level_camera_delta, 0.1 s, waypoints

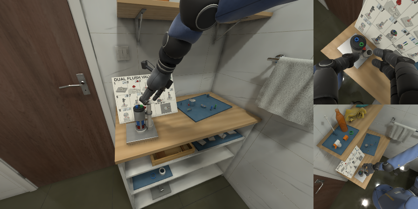R -35 228 434, -34 85 40, 55 -16 82, 32, tips 0 -27 175, 15 28 177, -15 27 177. Base. Head 16 31. Camera 460, 0 51 86, 100 0 0

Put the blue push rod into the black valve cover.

R527505509499497499479t500507498i500494499m500495499 B500500500
